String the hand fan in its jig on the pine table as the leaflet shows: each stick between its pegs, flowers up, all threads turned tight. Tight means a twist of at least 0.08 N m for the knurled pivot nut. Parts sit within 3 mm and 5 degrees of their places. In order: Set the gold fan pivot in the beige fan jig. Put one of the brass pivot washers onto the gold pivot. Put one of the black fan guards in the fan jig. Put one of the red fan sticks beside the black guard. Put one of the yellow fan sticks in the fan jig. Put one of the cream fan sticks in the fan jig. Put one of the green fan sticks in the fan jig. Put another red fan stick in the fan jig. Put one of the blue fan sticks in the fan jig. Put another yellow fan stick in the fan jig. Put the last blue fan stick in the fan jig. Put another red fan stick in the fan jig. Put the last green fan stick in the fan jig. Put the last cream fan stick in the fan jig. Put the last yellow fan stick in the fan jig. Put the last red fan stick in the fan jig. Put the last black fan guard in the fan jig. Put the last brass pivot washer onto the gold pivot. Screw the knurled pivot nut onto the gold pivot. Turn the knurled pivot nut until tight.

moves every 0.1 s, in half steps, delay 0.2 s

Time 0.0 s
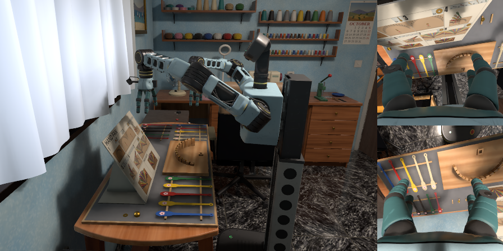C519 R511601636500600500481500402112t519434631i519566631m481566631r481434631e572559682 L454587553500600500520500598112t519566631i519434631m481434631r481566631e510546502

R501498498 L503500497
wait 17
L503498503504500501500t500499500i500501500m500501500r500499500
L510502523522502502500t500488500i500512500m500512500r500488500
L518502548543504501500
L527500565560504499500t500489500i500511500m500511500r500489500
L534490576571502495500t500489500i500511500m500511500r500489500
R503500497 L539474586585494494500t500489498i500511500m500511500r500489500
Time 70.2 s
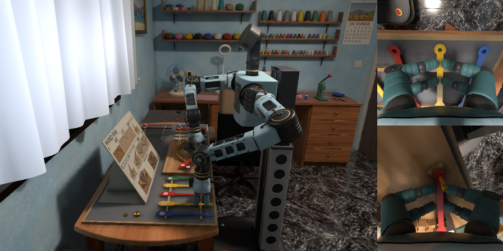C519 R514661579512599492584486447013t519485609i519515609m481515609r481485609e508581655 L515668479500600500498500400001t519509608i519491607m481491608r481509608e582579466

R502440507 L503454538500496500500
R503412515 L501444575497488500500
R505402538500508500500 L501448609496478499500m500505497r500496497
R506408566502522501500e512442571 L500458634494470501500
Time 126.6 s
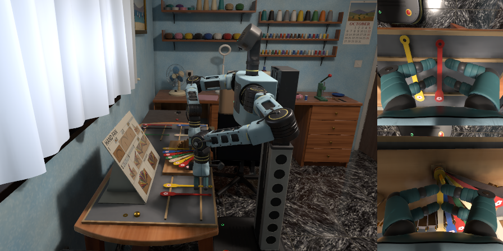C519 R509657587500599487497487401001t519491608i519509608m481509608r481491608e510583668 L514660496500600500498500400013t519515609i519486609m481485609r481514609e579578465

Rt500495500i500505500m500505500r500495500
Rt500495500i500505500m500504500
Rm500503500
Rt500498501i500502501r500498501
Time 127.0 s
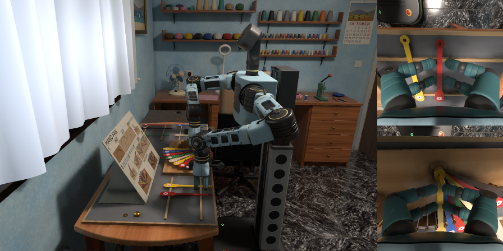C519 R509657587500599487497487401007t519488608i519512608m481512608r481488608e510583668 L514660496500600500498500400013t519515609i519486609m481485609r481514609e579578465

R502498501m500501501
R502482504i500501501
R502460507
R505440532
R508432563e518458566
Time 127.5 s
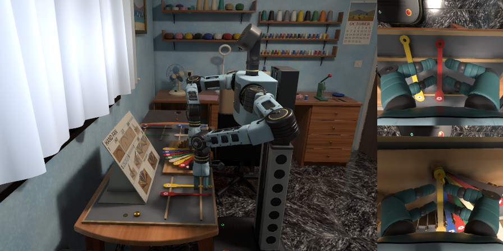C519 R509655587499599486497486401013t519485609i519514609m481515609r481486609e510582669 L514660496500600500498500400013t519515609i519486609m481485609r481514609e579578465

R510444598e534456595 L503498503
R514464625503500500500e550464613
R515482641506500499500
R515492646
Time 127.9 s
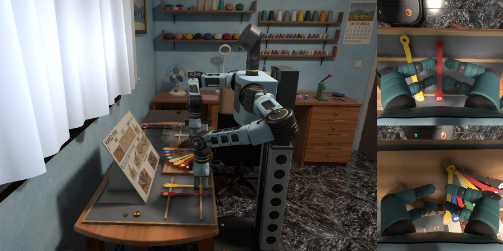C519 R510647597499599486497486401013t519485609i519515609m481515609r481486609e512577677 L514660496500600500498500400013t519515609i519486609m481485609r481514609e579578465

R517498648507500498500
R518500649507500498500
R518502649
R518500649507500498500
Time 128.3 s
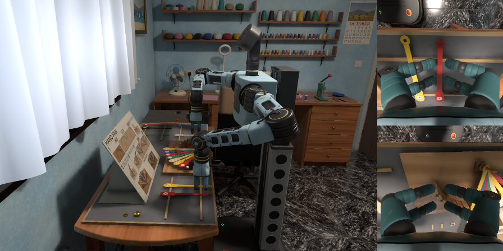C519 R512645622499599489497488401013t519485609i519515609m481515609r481486609e529574701 L515660496500600500498500400013t519515609i519486609m481485609r481514609e580578465

R517502650
R516500649507500498500
R517502648506500499500
R517500648507500501500
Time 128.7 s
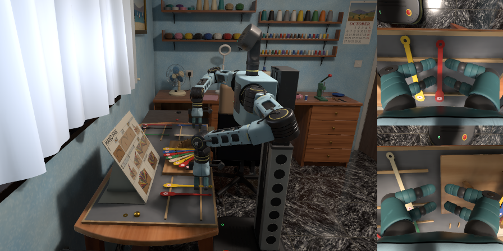C519 R514645642499600490497490401013t519485609i519515609m481515609r481486609e545575713 L515660496500600500498500400013t519515609i519486609m481485609r481514609e580578465

R518502649508500499500
R517500650
R517500650508500499500
R517500650e606512490
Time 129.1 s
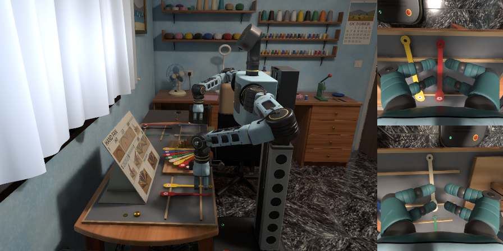C519 R516645665499600493497493400013t519485609i519515609m481515609r481486609e569576720 L515660496500600500498500400013t519515609i519486609m481485609r481514609e579578465

R518502649507500501500e593512487
R518502649506500499500e574514485
R517508648506500499500
R517516645507500498500
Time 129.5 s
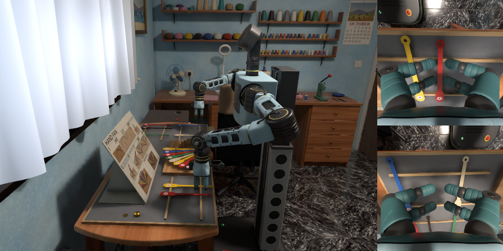C519 R518645688499600495497495400013t519485609i519515609m481515609r481486609e587577719 L515660496500600500498500400013t519515609i519486609m481485609r481514609e579578465

R515540628
R514564604508500499500
R510576570
R507574539
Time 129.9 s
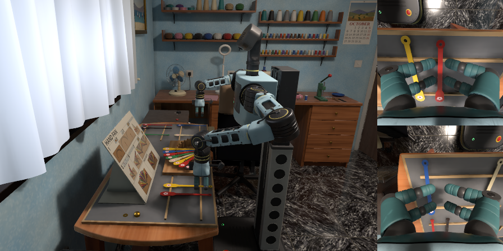C519 R520649710500600497497497400013t519485609i519515609m481515609r481486609e594578718 L515660496500600500498500400013t519515609i519486609m481485609r481514609e579578465

R505552517
R503530505
hold
hold
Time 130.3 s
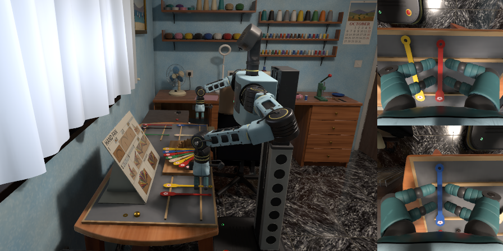C519 R521659717500600499498500400013t519485609i519515609m481515609r481486609e592578718 L515660496500600500498500400013t519515609i519486609m481485609r481514609e579578465

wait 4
R501500498
hold
hold
R501498498
hold
hold
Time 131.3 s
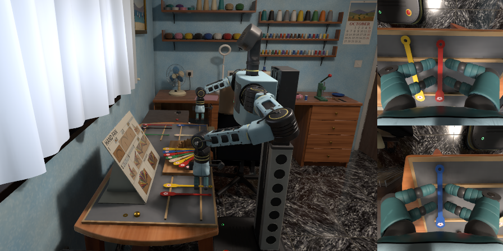C519 R521660716500600500498500400013t519485609i519515609m481515609r481486609e592577718 L515660496500600500498500400013t519515609i519486609m481485609r481514609e579578465

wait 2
R503514500e498510499
R504528501e494510501
R504538501e490504502
R503540500
R503534500
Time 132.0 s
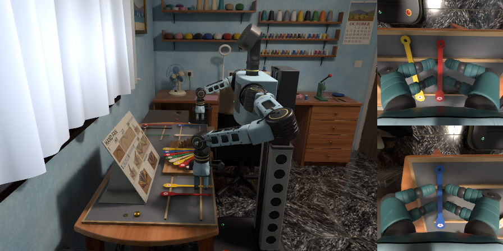C519 R521662717500600500498500400013t519485609i519515609m481515609r481486609e592578718 L515660496500600500498500400013t519515609i519486609m481485609r481514609e579578465

R501528498
hold
hold
hold
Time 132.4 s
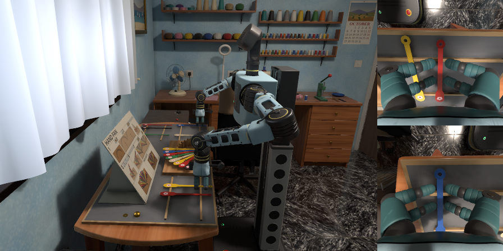C519 R521668717500600500498500400013t519485609i519515609m481515609r481486609e589578719 L515660496500600500498500400013t519515609i519486609m481485609r481514609e579578465

hold
Rt500505500i500495500m500495500r500505500
hold
Rt500505500i500495500m500495500r500505500
Rt500501500i500499500m500499500r500501500
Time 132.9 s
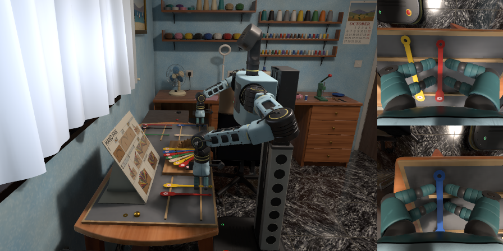C519 R521669716500600500498500400009t519487609i519513609m481513609r481487609e589578719 L515660496500600500498500400013t519515609i519486609m481485609r481514609e579578465

Rt500501499i500498498m500497498r500502498
Rt500502497i500496496m500496496r500504496
hold
Rt500502499i500497498r500503498
R502502501t500501500m500498499
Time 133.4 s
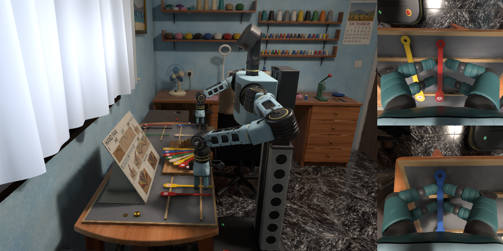C519 R521669716500600500498500400004t519490608i519510608m481510608r481490608e589578719 L515660496500600500498500400013t519515609i519486609m481485609r481514609e579578465

Rm500498500r500502500
Rt500501500i500498500
hold
Rt500502500i500497499m500497499r500503499
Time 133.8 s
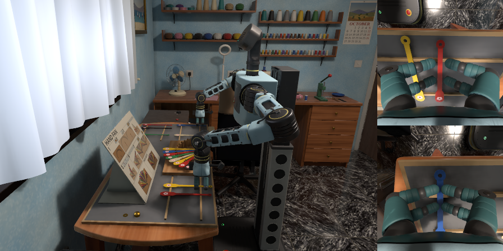C519 R521668716500600500498500400002t519491607i519509607m481509607r481491607e589578719 L515660496500600500498500400013t519515609i519486609m481485609r481514609e579578465

R502500501t500502499i500496498m500496498r500504498
R501482498t500503499m500495498r500505498
R502458491500502500500r500505497
R498436465
R496426432497504500500t500502498m500495497
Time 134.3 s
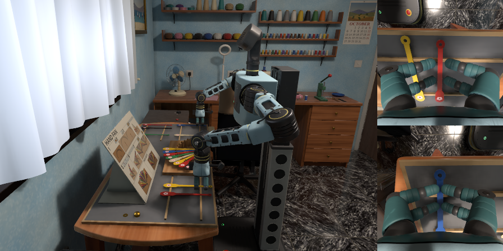C519 R521666716500600500497500400001t519491608i519509608m481509608r481491608e590578719 L515660496500600500498500400013t519515609i519486609m481485609r481514609e579578465

R492438396e500502500
R491456374496504499500e482506503
R490472360496506499500
R489482355493506499500t500502499
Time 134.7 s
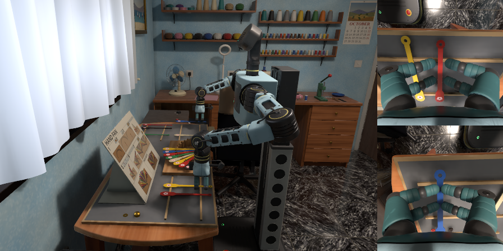C519 R520657706500600500496499400001t519491608i519509608m481509609r481491608e592578718 L515660496500600500498500400013t519515609i519486609m481485609r481514609e579578465

R488486349493506499500
R488486349492506501500
R490486348492506501500
R491486349492506501500
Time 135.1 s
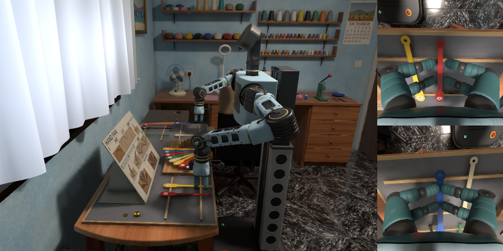C519 R517654680500600497492497400001t519491608i519509608m481509609r481491608e581578720 L515660496500600500498500400013t519515609i519486609m481485609r481514609e579578465

R491488349493506499500
R491488349493506499500e355488472
R490488348493506499500e346486455
R491488349493506502500
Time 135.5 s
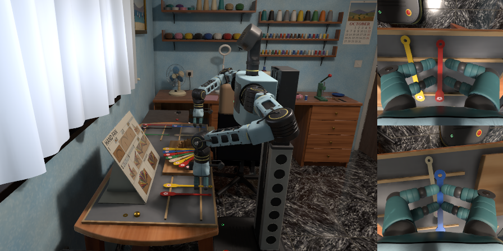C519 R515652657499600494489494401001t519491608i519509608m481509609r481491608e561576719 L515660496500600500498500400013t519515609i519486609m481485609r481514609e579578465

R491486349493506502500
R491486349493506502500
R491486349492506501500e370498400
R491488349492506501500e382500389
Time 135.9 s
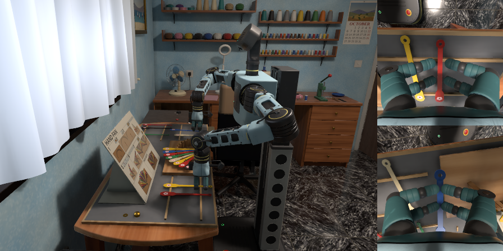C519 R513650634498600492485492401001t519491608i519509608m481509609r481491608e537575708 L515660496500600500498500400013t519515609i519486609m481485609r481514609e579578465

R491488349492506501500e394500380
R490488350492506501500
R490490353492506501500
R493492363
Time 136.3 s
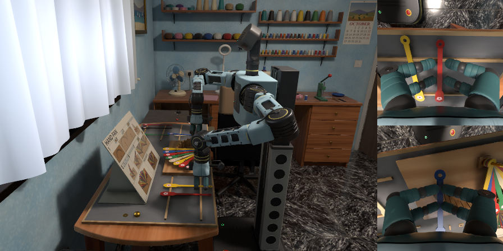C519 R511648610498599489482489402001t519491608i519509608m481509609r481491608e519575690 L515660496500600500498500400013t519515609i519486609m481485609r481514609e579578465

R494502390494504501500
R496512419
R499512453
R500508477
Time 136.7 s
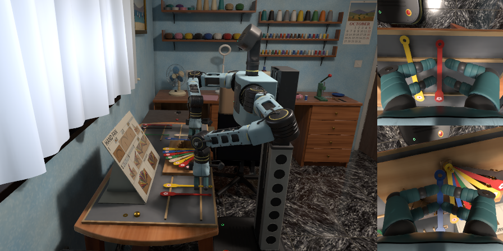C519 R510648593498599487480487403001t519491608i519509608m481509609r481491608e512576676 L515660496500600500498500400013t519515609i519486609m481485609r481514609e580579465

Rm500495495r500504497
hold
R503500500499500502500
hold
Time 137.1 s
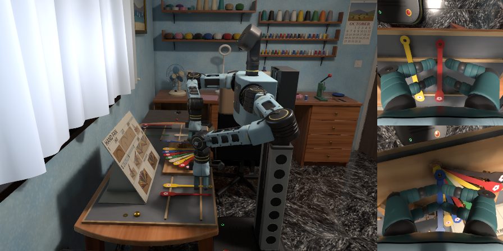C519 R509649588497599487480486403001t519491608i519509608m481509608r481491608e510578670 L515660496500600500498500400013t519515609i519486609m481485609r481514609e580579465

hold
hold
hold
hold
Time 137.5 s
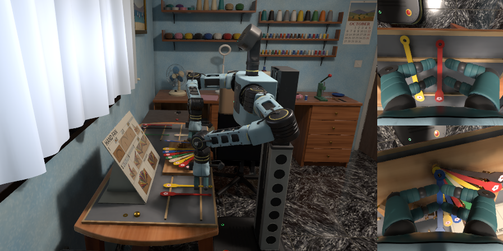C519 R509649588497599486480486403001t519491608i519508608m481509608r481491608e510578670 L515660496500600500498500400013t519515609i519486609m481485609r481514609e580579465

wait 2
R500500503
R499502504
R498504506500498500500
R498506506
R499508504
R500508503m500496497r500505497
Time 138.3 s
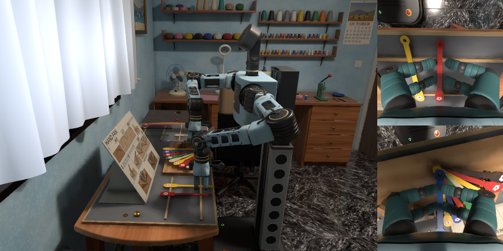C519 R509650588497599486480486403001t519491608i519508608m481509608r481491608e510578671 L515660496500600500498500400013t519515609i519486609m481485609r481514609e580579465

R500510503
R502510501
R503510503
R503508503
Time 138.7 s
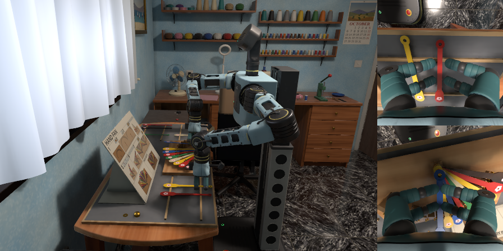C519 R509651589497599486481486403001t519491608i519508608m481509608r481491608e510579671 L515660496500600500498500400013t519515609i519486609m481485609r481514609e580579465

R502508501
R502510501
R502510501
R502512501
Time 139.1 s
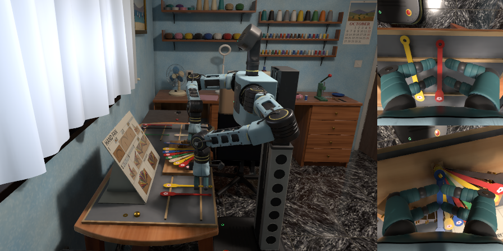C519 R509653589497599486481486403001t519491608i519508608m481509608r481491608e510580671 L515660496500600500498500400013t519515609i519486609m481485609r481514609e580579465

R502512501
R502512501
R502510501
R502510501
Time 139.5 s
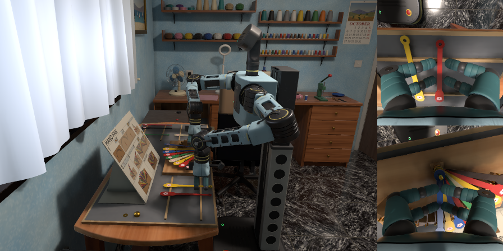C519 R509655589497599486481486403001t519491608i519508608m481509608r481491608e510581670 L515660496500600500498500400013t519515609i519486609m481485609r481514609e580579465

R502510501
R502508501
hold
hold
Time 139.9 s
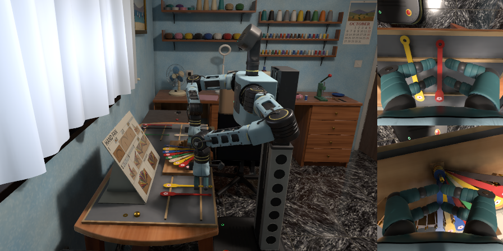C519 R509656588497599486481486403001t519491608i519508608m481509608r481491608e510582670 L515660496500600500498500400013t519515609i519486609m481485609r481514609e580578465

hold
L502512501
L503526503
L503538503
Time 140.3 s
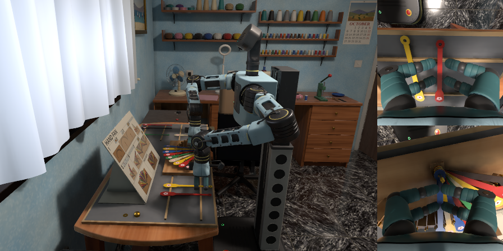C519 R509657588497599486481486403001t519491608i519509608m481509608r481491608e510582670 L515660496500600500498500400013t519515609i519486609m481485609r481514609e579578465

L503540503
L503536503500500500500
L502528501
hold
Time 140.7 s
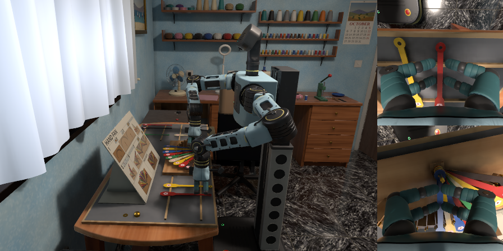C519 R509657588497599486481486403001t519491608i519509608m481509608r481491608e510582670 L515667496500600500498500400013t519515609i519486609m481485609r481514609e576578465

L502508501
hold
hold
hold
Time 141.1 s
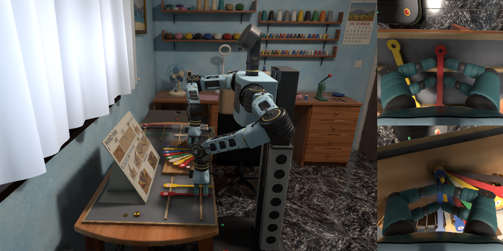C519 R509657588497599486481486403001t519491608i519509608m481509608r481491608e510582670 L515669496500600500498500400013t519515609i519486609m481485609r481514609e575578465

Ri500497499m500497498r500504498 Lt500495500i500505500m500505500r500495500
Rt500501499i500499499m500499499r500501499
Rt500499500i500501500m500501500r500499500 Lt500495500i500505500m500505500
Rt500496500i500503500m500503500r500496500 Lt500500499i500501500m500501500r500499500
Rt500495501i500505500m500505500r500495501 Lt500499499i500502498m500503498r500498498
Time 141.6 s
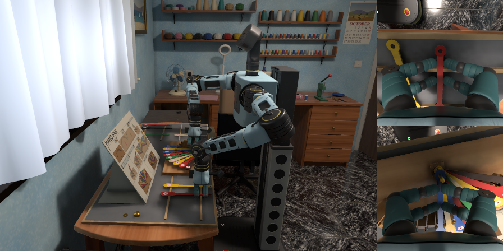C519 R509657588497599486481486403001t519492608i519509608m481510608r481491608e510582670 L515669496500600500498500400006t519511609i519489609m481488610r481512609e575578465

Rm500504500 Lt500498498i500504497m500504496r500496497
Rt500497500m500503500
Rt500498501r500498501 Li500503498r500497498
Ri500501501m500501501 Lm500502499
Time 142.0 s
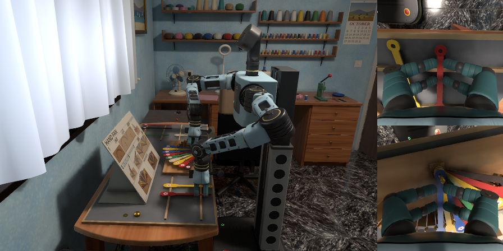C519 R509657588497599486481486403009t519487608i519513608m481513608r481487608e510582670 L515669496500600500498500400005t519511609i519489609m481489609r481511609e575578465

hold
Lt500499500m500502500r500498500
Ri500501500
hold
Lt500499500i500502500
Lt500498500m500503500r500497499
R502496501 L502498504t500498499i500503499m500503499
R501480506 L501482508i500504498m500504498r500496498
R494462513e501472514 L501464521t500498498m500505497r500495497
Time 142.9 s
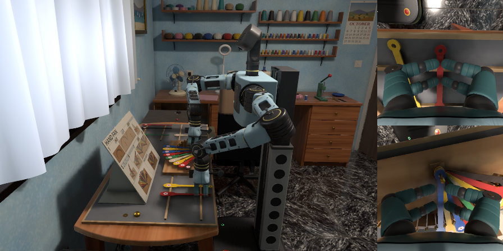C519 R509657589497599486481486403013t519485609i519515609m481515609r481486609e510582670 L515668496500600500498500400001t519509608i519491608m481491608r481509608e575578465

R480452538 L498448553500502500500
R461452567500498500500 L499446587497506500500
R444466591503496500500 L498452617496510499500t500498499
R434482606506494499500 L496462636494514501500
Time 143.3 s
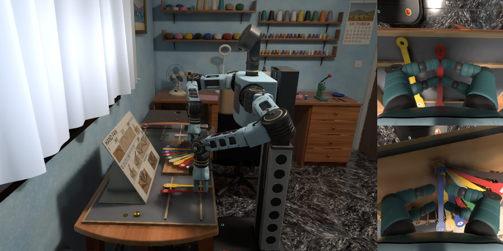C519 R507652591497599486481486403013t519485609i519515609m481515609r481486609e512578675 L514663500500600500498500400001t519509608i519492608m481491608r481509608e575578465

R428494614507494498500 L495470643494516501500e364488518
R428500617507494498500 L495476646494518501500m500504497e347482533
R429502620507492498500 L497476644494518501500
R429504620507492501500 L498476645494518501500
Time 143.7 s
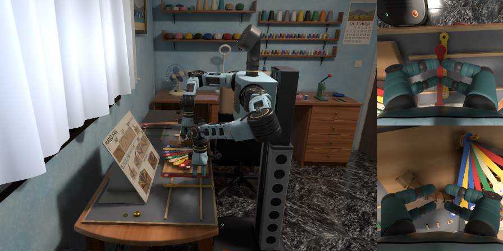C519 R497648607498599488484488402013t519485609i519515609m481515609r481486609e517576687 L513657521500600496490496401001t519509608i519492608m481491608r481509608e556577467

R429504620507492501500 L497476647494518501500
R428502617507492501500 L497476650494518501500
R428502617507494501500 L496476648494518501500e360492626
R427502619507494501500 L497476650496518502500e378492638
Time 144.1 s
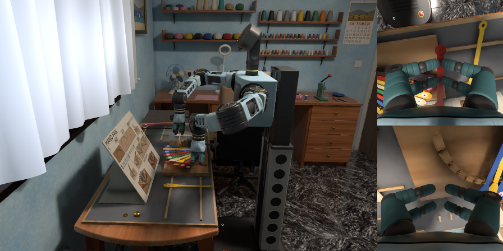C519 R485649626499600491488491401013t519485609i519515609m481515609r481486609e524575696 L512654543499600492481492402001t519509608i519492608m481491608r481509608e530575480

R428502617507494501500e516494518 L497476647496518502500e396492645
R428502617507492501500 L497476647496518502500
R428504617507492501500 L498480642496516502500
R430510615509492502500 L498484632497514503500
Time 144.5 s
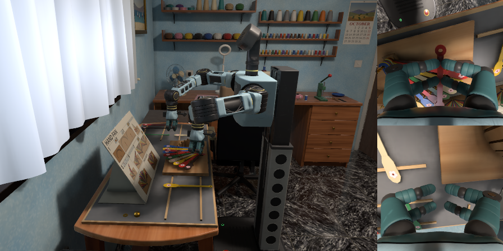C519 R475650642500600494491494401013t519485609i519515609m481515609r481486609e526575699 L511651563497599489473489404001t519509608i519492608m481491608r481509608e515574496

R436524605509494502500 L498496607499510502500
R445540590507494501500 L498506578
R463550558 L499510546
R479552532
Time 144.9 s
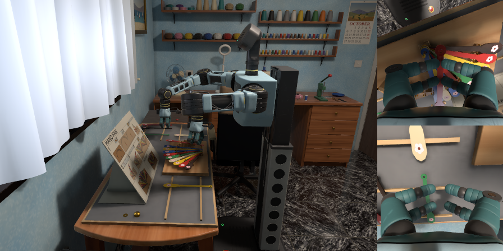C519 R463651661500600497495497400013t519485609i519515609m481515609r481485609e527576700 L511648584496599486465485407001t519509608i519492608m481491608r481509608e506575518

R494538511
hold
R501506498
hold
